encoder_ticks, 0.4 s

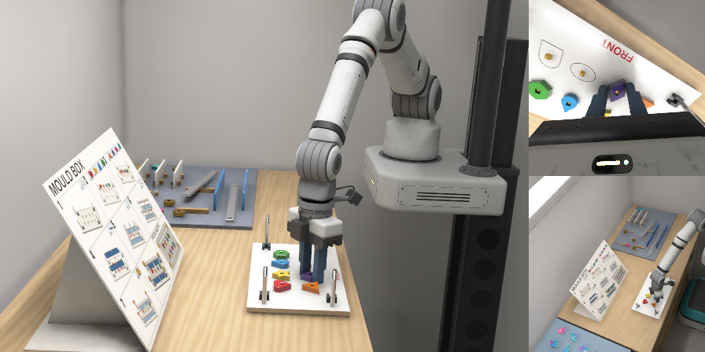R joints -63 54 85 0 41 28, 343 548 24, 0 0 -100, -57 82 0, 30. Torso joints 586. Base. Camera 431 1720 537, 1 -96 -27, -100 -2 4
1335,2660,3017,2048,2514,2366,30,586,0,0,2048

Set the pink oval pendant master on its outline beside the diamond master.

1337,2640,3023,2048,2528,2364,30,586,0,0,2048
